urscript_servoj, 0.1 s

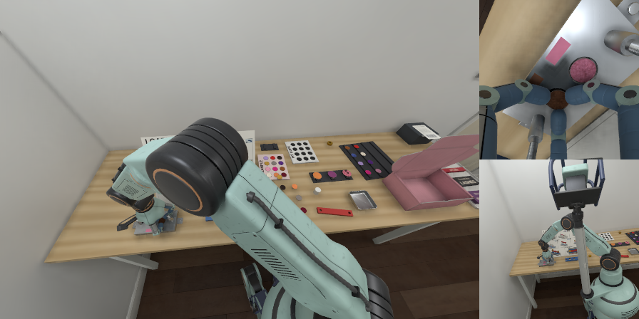R joints -46 39 90 -11 44 59, 360 403 18, 0 1 -100, 99 -11 0, 20, tips 0 -19 133, 15 7 133, -16 8 132. Torso joints 194. Base. Camera 50 185 659, 61 -21 -77, -33 -95 0
servoj([-0.8021, 0.6762, 1.5657, -0.1855, 0.7719, 1.0331])
rq_move(220)
set_thumb([0.000, -0.019, 0.133])
set_index([0.015, 0.007, 0.133])
set_middle([-0.016, 0.008, 0.132])
set_torso([0.194])
set_base([0.000, 0.000, 0.0000])

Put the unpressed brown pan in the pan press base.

rq_move(217)
set_thumb([0.000, -0.021, 0.133])
set_index([0.017, 0.008, 0.133])
set_middle([-0.018, 0.009, 0.132])
set_base([0.000, 0.000, -0.0001])
